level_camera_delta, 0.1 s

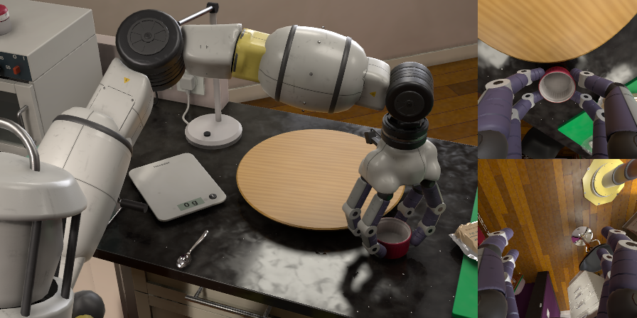R 89 706 -159, 0 100 0, -16 0 99, 202, tips 29 -117 235, 29 116 235, -29 116 235, -29 -116 235. L 286 968 1090, -1 100 0, 92 0 40, 57, tips 30 41 234, 29 -42 234, -29 -43 234, -29 41 234. Camera 1011, -2 58 82, 100 3 0

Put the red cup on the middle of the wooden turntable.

R500500500 L500474500500495499483t500488496i500517496m500518495r500484496
